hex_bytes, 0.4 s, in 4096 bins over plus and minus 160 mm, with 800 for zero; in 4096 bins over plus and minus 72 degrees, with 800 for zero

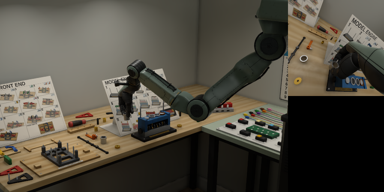R -87 691 1993, 5 100 -8, -38 9 92, 24, tips 19 34 148, 27 79 150, 5 76 149, -16 72 145. Base. Camera 1648, 0 29 96, 100 0 0

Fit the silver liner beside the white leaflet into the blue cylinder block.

56F9195C186C7E9727EC980D82C7F18007F380080A7EA7FF800800800800800800
